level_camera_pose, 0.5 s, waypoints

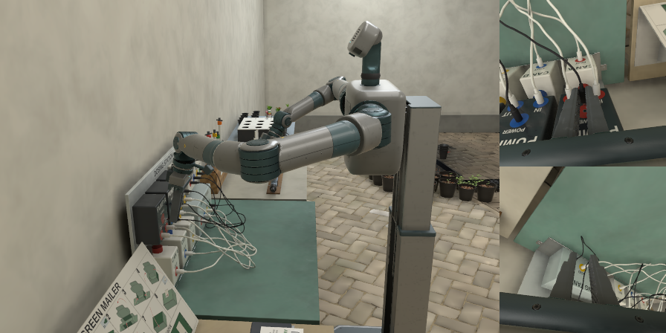R 10 692 2081, -50 82 -28, 49 0 -87, 22. L -265 631 1417, -23 97 2, -12 0 -99, 11. Base. Camera 887, -1 31 95, 100 3 0
R502673770450582472549500413022 L434658604477597502488500401011 B500500500

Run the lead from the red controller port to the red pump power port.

L430657605477597502488500401000
